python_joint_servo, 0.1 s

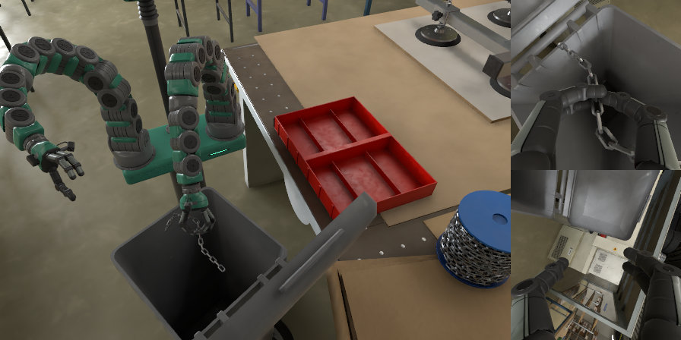R joints 28 -2 25 27 15 14 -92, 565 -376 410, 86 39 -34, 16 41 90, 80, tips 0 -49 146, 12 48 147, -12 48 147. L joints -31 7 -5 29 -42 3 138, 629 -92 83, 60 -14 -78, -42 -89 -17, 0, tips 0 13 131, 12 5 127, -12 -13 133. Camera 1377 -186 1144, -64 26 -72, 41 91 -3
right.servo_j([0.485, -0.035, 0.442, 0.463, 0.256, 0.243, -1.602])
right.gripper.move(0.080)
right.move_thumb(0.000, -0.049, 0.146)
right.move_index(0.012, 0.048, 0.147)
right.move_middle(-0.012, 0.048, 0.147)
left.servo_j([-0.546, 0.129, -0.080, 0.502, -0.730, 0.056, 2.411])
left.gripper.move(0.000)
left.move_thumb(0.000, 0.013, 0.131)
left.move_index(0.012, 0.005, 0.127)
left.move_middle(-0.012, -0.013, 0.133)

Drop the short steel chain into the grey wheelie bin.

left.servo_j([-0.549, 0.127, -0.075, 0.501, -0.732, 0.058, 2.406])
left.gripper.move(0.002)
left.move_thumb(0.000, 0.014, 0.131)
left.move_index(0.012, 0.003, 0.127)
left.move_middle(-0.012, -0.015, 0.133)
